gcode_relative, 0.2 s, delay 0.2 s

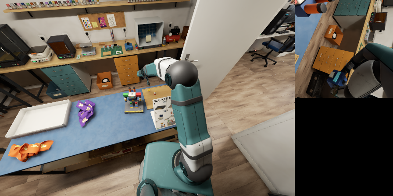R 682 290 1100, 62 -30 -73, 26 95 -17, 14, tips 15 25 125, 15 65 125, 7 44 67. Base. Head 7 53. Camera 13 183 1686, 59 8 -80, 13 -99 0

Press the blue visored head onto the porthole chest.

G91 G1 X-39.8 Y27.7 Z0.7 A0.5 B-0.1 C3.8 S0.0
